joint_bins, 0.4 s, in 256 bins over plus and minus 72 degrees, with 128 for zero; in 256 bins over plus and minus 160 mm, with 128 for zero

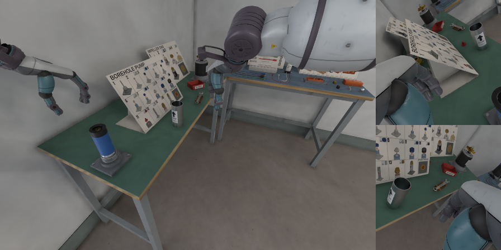R joints 147 39 -106 108 -106 66 -113, 777 -55 222, 0 1 -100, 99 15 0, 44, tips 21 15 153, 21 104 155, 9 54 93. L joints -2 104 42 108 98 -55 6, 701 444 227, 0 0 -100, -93 36 0, 70, tips 21 -13 153, 33 -103 155, 9 -103 155. Torso joints 330. Base. Camera 252 6 494, 80 6 -60, 7 -100 0

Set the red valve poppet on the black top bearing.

123 107 128 100 127 132 136 48 128 136 128 129 117 128 128 128 128 118 133 130 104 146 130 98 148 128 128 128 128 128 128 128 128 128 128 128 128 128
